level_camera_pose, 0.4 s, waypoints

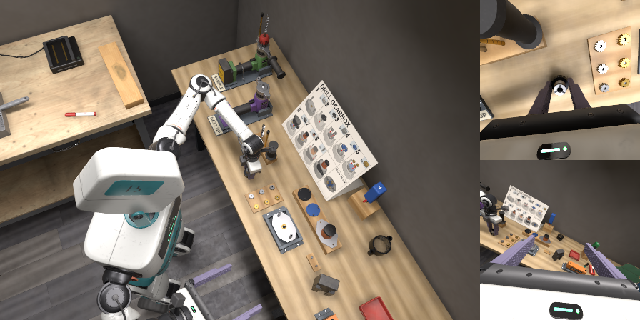R 46 1042 122, 81 37 45, 56 -28 -78, 128. L 100 1485 659, 0 100 1, 30 1 -95, 41. Base. Camera 1506, 4 90 43, 100 -4 0
R511761281581537545556472422128 L525871415500600501530501405041 B500500500

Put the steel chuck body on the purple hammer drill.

L524858417501600502534501406026
